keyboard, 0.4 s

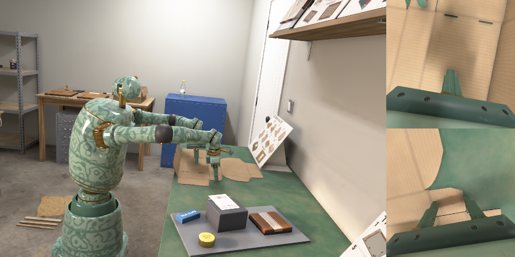R 178 617 1486, 17 99 3, -2 3 -100, 62. L 79 615 1679, 10 92 -38, -99 12 1, 0. Base. Camera 632, 2 24 97, 100 -10 0

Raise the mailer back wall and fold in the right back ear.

R> r27 w3 x2 B 0 0 0.1
